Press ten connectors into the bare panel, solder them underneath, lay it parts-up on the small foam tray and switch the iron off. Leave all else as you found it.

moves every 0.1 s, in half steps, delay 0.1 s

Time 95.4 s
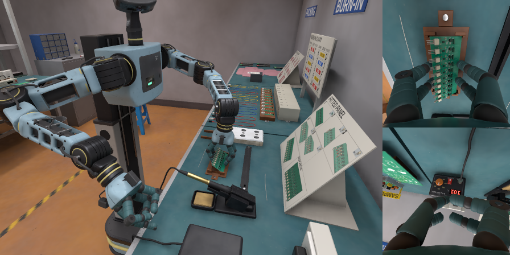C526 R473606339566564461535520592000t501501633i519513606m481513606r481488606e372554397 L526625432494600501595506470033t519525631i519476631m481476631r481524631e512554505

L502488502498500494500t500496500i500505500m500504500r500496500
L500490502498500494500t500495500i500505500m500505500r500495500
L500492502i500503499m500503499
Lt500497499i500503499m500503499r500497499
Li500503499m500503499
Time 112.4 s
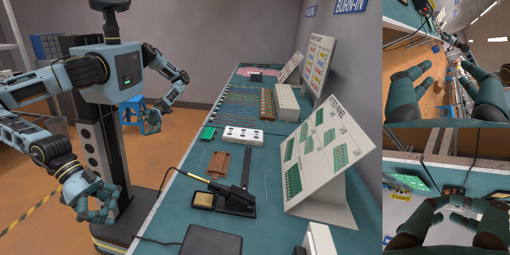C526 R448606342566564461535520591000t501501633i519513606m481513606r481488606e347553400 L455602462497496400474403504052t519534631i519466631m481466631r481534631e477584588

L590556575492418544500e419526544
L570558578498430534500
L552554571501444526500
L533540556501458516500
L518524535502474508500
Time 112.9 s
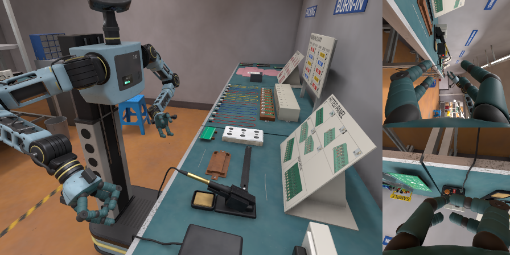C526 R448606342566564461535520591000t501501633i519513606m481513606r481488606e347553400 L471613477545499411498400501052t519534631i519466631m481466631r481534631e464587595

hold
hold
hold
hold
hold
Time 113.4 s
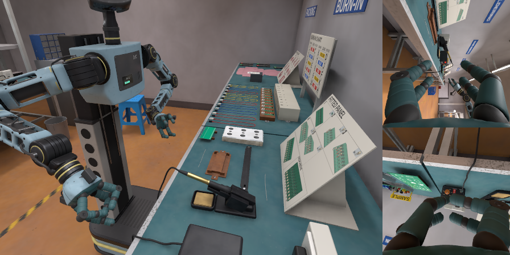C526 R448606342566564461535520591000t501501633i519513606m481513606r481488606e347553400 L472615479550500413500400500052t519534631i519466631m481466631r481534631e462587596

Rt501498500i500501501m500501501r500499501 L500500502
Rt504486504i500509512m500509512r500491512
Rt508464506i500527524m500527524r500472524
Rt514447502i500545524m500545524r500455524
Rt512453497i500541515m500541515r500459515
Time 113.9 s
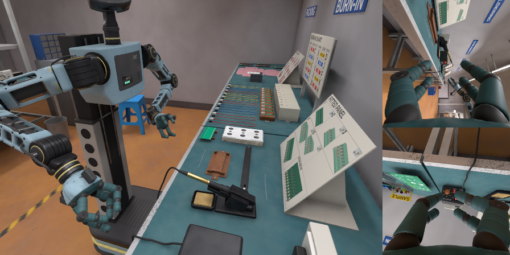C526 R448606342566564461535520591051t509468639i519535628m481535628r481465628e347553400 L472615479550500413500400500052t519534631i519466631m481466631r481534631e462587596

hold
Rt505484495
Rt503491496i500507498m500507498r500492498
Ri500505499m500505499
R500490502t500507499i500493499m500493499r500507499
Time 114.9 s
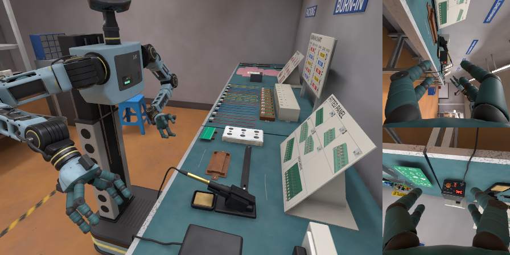C526 R448592343563567462536519591082t519451631i519549631m481549631r481451631e347550400 L472615479550500413499400500052t519534631i519466631m481466631r481534631e462587596

R522444533521506527500t500512500i500488500m500488500r500512500e535474452
R524464537524508531500t500512500i500488500m500488500r500512500e547478443
R524474539524508533500t500512500i500488500m500488500r500512500
R524478539524508533500t500512500i500488500m500488500r500512500
R524480539524508533500t500512500i500488500m500488500r500512500 L500500502
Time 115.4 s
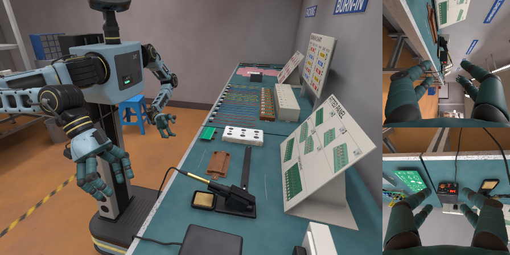C526 R453584351544585472537511592047t519469631i519533631m481533631r481467631e356545389 L472615479550500413500400500052t519534631i519466631m481466631r481534631e462587596

R524480539524510533500t500511500i500488500m500488500r500512500
R526478542524510533500t500505500i500495500m500494500r500505500
R526478542524510533500t500503500i500494500m500494500r500506500
R524480539524508533500t500504499i500495499m500495499r500505499
R524482539524508533500t500501500i500497500m500497500r500503500
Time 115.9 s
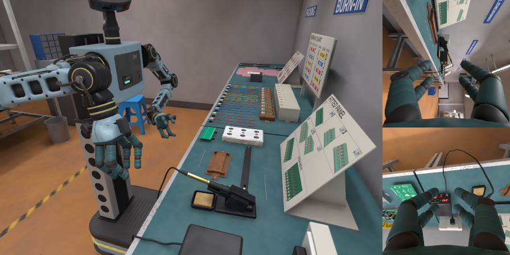C526 R457580360519597487542504591025t519480631i519521631m481521631r481479631e373540377 L472615479550500413500400500052t519534631i519466631m481466631r481534631e462587596

R522482535522508531500m500499500
R518484531519506525500
R513488523513504519500
R505492514
hold
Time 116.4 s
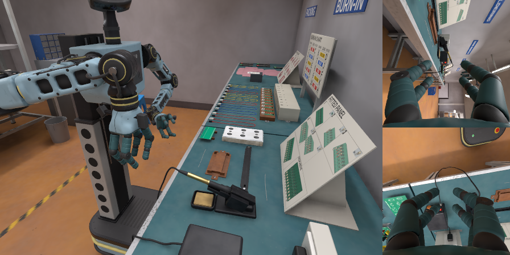C526 R461577365500600499546500589024t519480631i519520631m481520631r481480631e386538373 L472615479550500413500400500052t519534631i519466631m481466631r481534631e462587596

hold
hold
hold
R513502527
R525504553
R539506582
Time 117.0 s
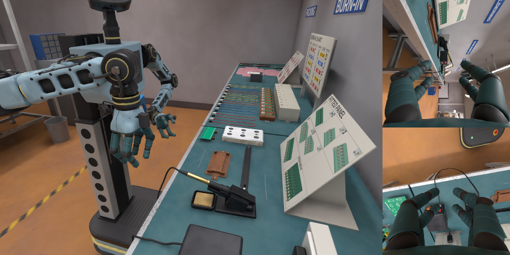C526 R462577368500600499546500589024t519480631i519520631m481520631r481480631e388538372 L472615479550500413500400500052t519534631i519466631m481466631r481534631e462587596

R550508601
R556512609
R560514612
R562520610
R564528608e590496505
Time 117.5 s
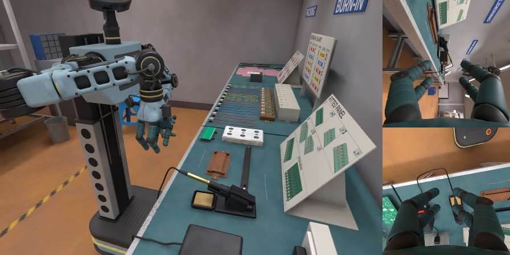C526 R474580390500600499546501589024t519480631i519520631m481520631r481480631e404538371 L472615479550500413500400500052t519534631i519466631m481466631r481534631e462587596

R566536602502500498500
R569542598
R571550592
R573556588
R573560584
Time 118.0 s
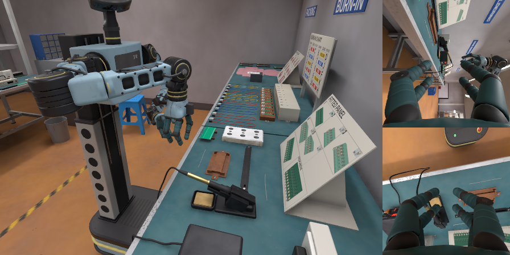C526 R490589411499600499546501589024t519480631i519520631m481520631r481480631e426539375 L472615479550500413500400500052t519534631i519466631m481466631r481534631e462587596

R575562582e592516543
R575564582
R576564580
R574562580
R570560576
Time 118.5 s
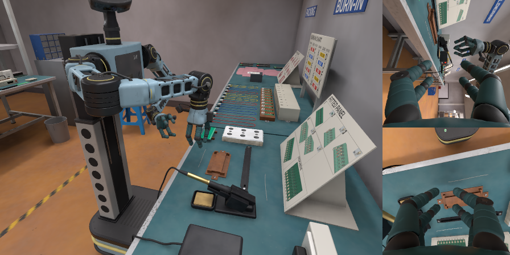C526 R507603430499600499546501589024t519480631i519520631m481520631r481480631e447544388 L472615479550500413500400500052t519534631i519466631m481466631r481534631e462587596

R558552565
R547540551
R528524530
hold
hold
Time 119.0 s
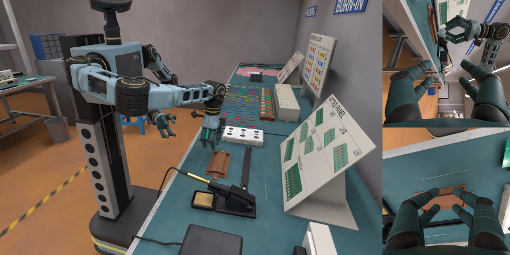C526 R518613442499600499546501589024t519480631i519520631m481520631r481480631e456548398 L472615479550500413500400500052t519534631i519466631m481466631r481534631e462587596

R498500498
hold
hold
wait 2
R500500498
hold
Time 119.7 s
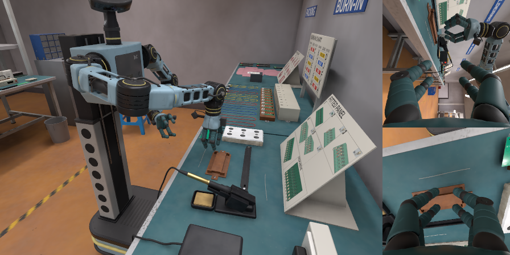C526 R518613441500600500546500589024t519480631i519520631m481520631r481480631e456548398 L472615479550500413500400500052t519534631i519466631m481466631r481534631e462587596

hold
hold
R494502500500510500500t500505500i500495500m500495500r500505500
R492506502500520500500t500504499i500494499m500495499r500506499
R490510501500532500500t500504500i500496500m500496500r500504500
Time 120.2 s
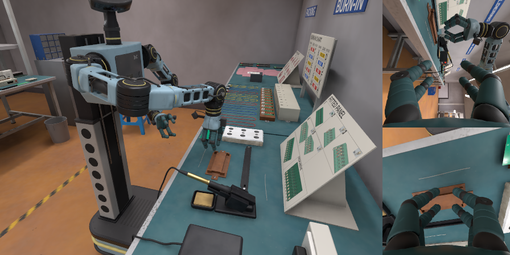C526 R518614441500600500550500586017t519483631i519517631m481517631r481483631e456549398 L472615479550500413500400500052t519534631i519466631m481466631r481534631e462587596

R490512503500538500500t500503499i500495499m500495499r500505499e500500500
R488512503500542500500t500499500i500500501m500501500r500500501
R488512503500544500500t500500501i500501500m500500501r500499500
R486514503500544500500i500501500m500501500r500499500
R488516503500544500500t500501500
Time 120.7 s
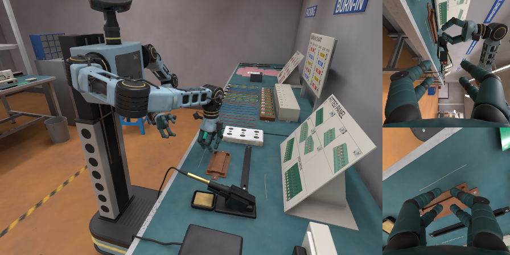C526 R516617442500600499575500566014t519484631i519515631m481515631r481485631e455550397 L472615479550500413500400500052t519534631i519466631m481466631r481534631e462587596

R488516503500544500500
R488514503500544500500
R486514503500544500500
R486514503502544500500
R488514503502544500500
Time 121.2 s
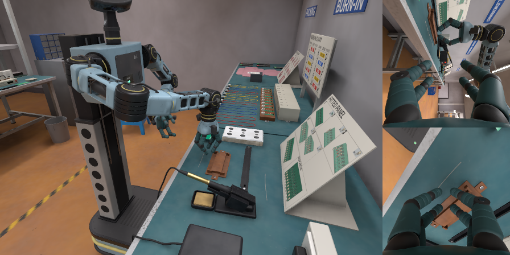C526 R513620443500600500593500537013t519485631i519515631m481515631r481485631e454552396 L472615479550500413500400500052t519534631i519466631m481466631r481534631e462587596

R488514503500544500500
R488514503500544498500e498504498
R488514503500544498500
R488514503500544500500
R488514503500544500500
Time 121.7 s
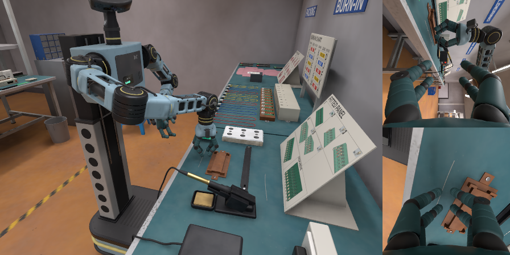C526 R511624443500600500600500503013t519485631i519515631m481515631r481485631e453554396 L472615479550500413500400500052t519534631i519466631m481466631r481534631e462587596

R488514503500542500500
R488514503500540500500
R490512503500532500500
R492510502500524500500
R494510502500514500500
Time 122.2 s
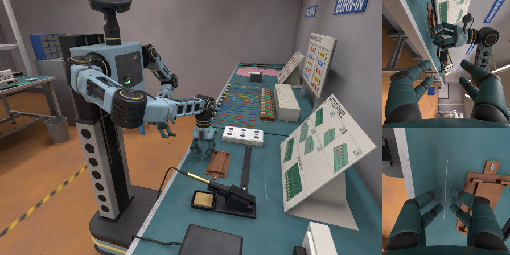C526 R509627444500600500597500475013t519485631i519515631m481515631r481485631e452556395 L472615479550500413500400500052t519534631i519466631m481466631r481534631e462587596

R496512500
hold
R498504500
hold
Rt500504500i500496500m500496500r500504500
hold
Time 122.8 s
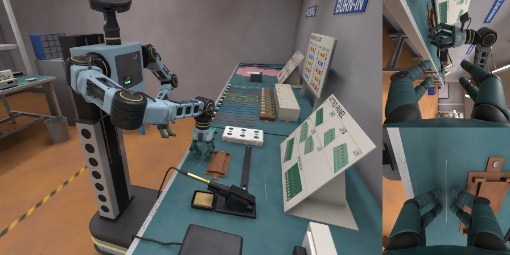C526 R509628444500600500596500473012t519486631i519514631m481515631r481486631e452557395 L472615479550500413500400500052t519534631i519466631m481466631r481534631e462587596

Rt500504500r500504500
Rt500504500i500496500m500496500r500504500
Rt500504500i500496500m500496500r500504500
Rt500504500i500496500m500496500r500504500
Rt500505500i500496500m500496500r500504500
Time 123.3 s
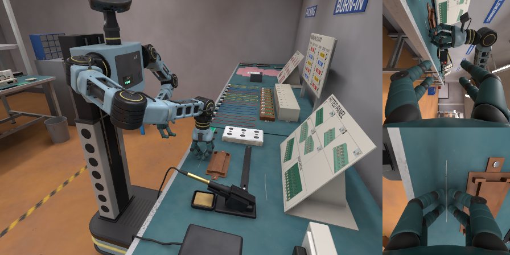C526 R508628444500600500596500473001t519492631i519509631m481509631r481492631e452557395 L472615479550500413500400500052t519534631i519466631m481466631r481534631e462587596

Ri500496500m500496500r500504500
Rt500501499i500498499m500498499r500502499
Rt500505498i500492497m500493497r500508497
Rt500506497i500491496m500491496r500509496
Rm500492497
Rt500505498
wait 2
R480502505
R463502510
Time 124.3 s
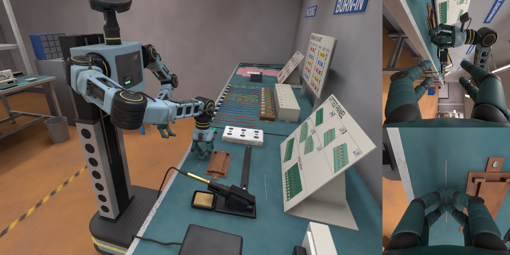C526 R509628444500600500596500472000t519495631i519507631m481506631r481494631e452557395 L472615479550500413500400500052t519534631i519466631m481466631r481534631e462587596

R449502513
R445502515e485496483
R445502515
R449502515
R463502510500490502500
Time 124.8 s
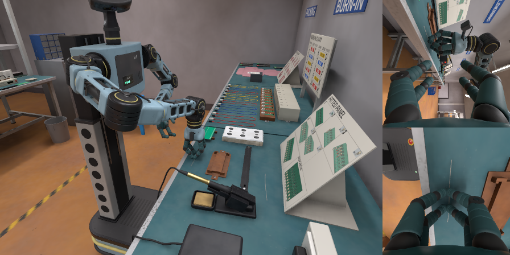C526 R498628447501600500596499473000t519495631i519507631m481506631r481494631e448557391 L472615479550500413500400500052t519534631i519466631m481466631r481534631e462587596

R480502505500480502500
R492502502500468502500
R496502500500460500500
R498502500500454500500
R498502500500452500500
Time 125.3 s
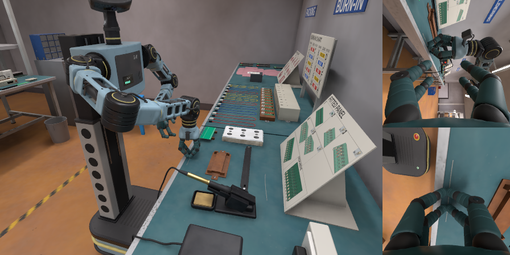C526 R495628448500600500600500492000t519495631i519507631m481506631r481494631e447556391 L472615479550500413500400500052t519534631i519466631m481466631r481534631e462587596

R498502500500452502500
R498502500500452502500
R498502500500454500500
R498502500500454500500e504488500
R496502500500452500500
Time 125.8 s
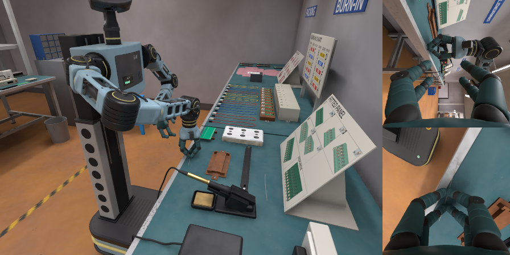C526 R495628448500600500596500527000t519495631i519507631m481506631r481494631e448555391 L472615479550500413500400500052t519534631i519466631m481466631r481534631e462587596

R498502500500452500500
R498502500500452500500
R498502500500456500500
R498502500500462500500
R498502500500468500500
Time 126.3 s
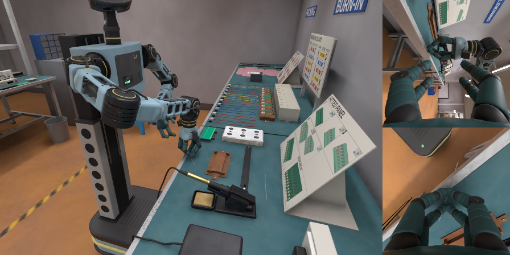C526 R495628448500600500581500559000t519495631i519507631m481506631r481494631e448554391 L472615479550500413500400500052t519534631i519466631m481466631r481534631e462587596

hold
hold
R498500500500510500500t500501499i500496498m500496498r500504498
R498500500500524500500t500495500i500503500m500504500r500496500
R498500500500532500500t500491500i500508500m500508500r500491500
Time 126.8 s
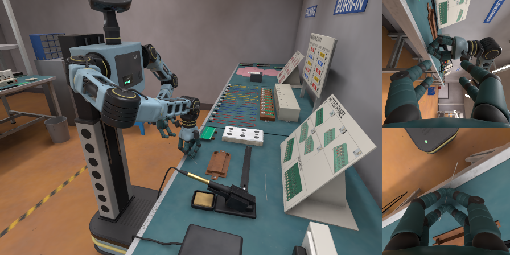C526 R495628448500600500577500564000t519494631i519507631m481506631r481494631e448554391 L472615479550500413500400500052t519534631i519466631m481466631r481534631e462587596

R498498500500534500500t500493500i500506500m500506500r500493500
R498486500500524500500t500489501i500511501m500512501r500487501
R498476500r500491501
R498476502i500506500m500506500r500494500
hold
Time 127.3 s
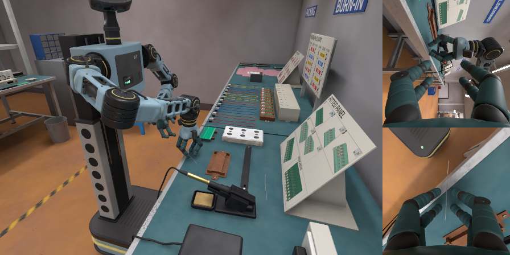C526 R495626448500600500587500549021t519481631i519518631m481519631r481481631e448554390 L472615479550500413500400500052t519534631i519466631m481466631r481534631e462587596

hold
hold
hold
R496480502
R494462506
R493452510e504476498
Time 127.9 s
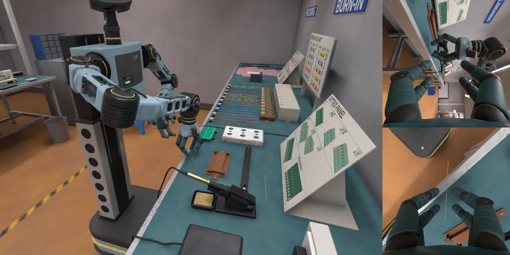C526 R495623448500600500587500549024t519480631i519520631m481520631r481480631e448552390 L472615479550500413500400500052t519534631i519466631m481466631r481534631e462587596

R493454510
R496468508
hold
hold
hold
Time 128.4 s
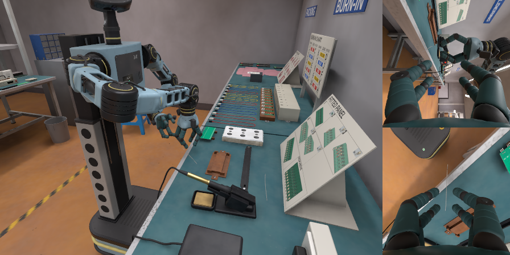C526 R494616450500600500587500549024t519480631i519520631m481520631r481480631e448549390 L472615479550500413500400500052t519534631i519466631m481466631r481534631e462587596

L507518490500502500500t500494500i500506500m500506500r500494500
L515536481500504502500t500488500i500512500m500512500r500488500
L522550473t500488500i500512500m500512500r500488500
L524556471500506500500t500488500i500512500m500512500r500488500
L524556471t500497500i500502500m500503500r500497500
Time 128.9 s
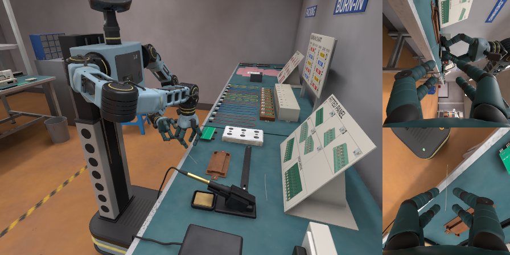C526 R494616450500600500587500549024t519480631i519520631m481520631r481480631e448549390 L475621476548500412500400501030t519523631i519477631m481476631r481524631e464590591

L522552471500506500500t500496499i500507498m500507498r500493498
L520540471t500496500i500505500m500505500r500495500
L518528473
L516518473t500499501i500500501m500500501r500500501
L512512473t500497499i500505499m500505499r500495499
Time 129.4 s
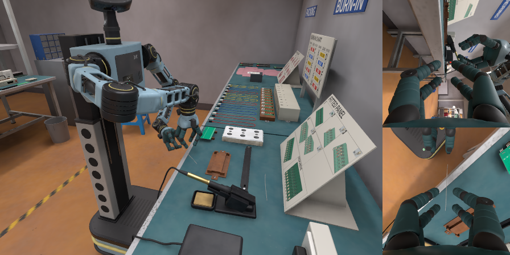C526 R494616450500600500587500549024t519480631i519520631m481520631r481480631e448549390 L480631469545499411500400501016t519516631i519484631m481484631r481516631e466594583

L507506480t500499500i500501500m500501500r500499500
L504502492502500500500t500497499i500505498m500505498r500495498
L500500498t500501501i500499501m500499501r500501501
Lr500501501
Li500498501m500498501
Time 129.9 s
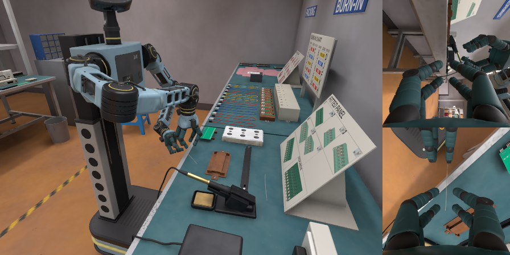C526 R494616450500600500587500549024t519480631i519520631m481520631r481480631e448549390 L482632466545500411500400500014t519515631i519485631m481485631r481515631e466595581

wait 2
L500498494
L503496486t500498499i500502499m500502499r500498499
L505496480t500499500i500501500m500501500r500499500
L507496480t500499500r500499500
L507498482
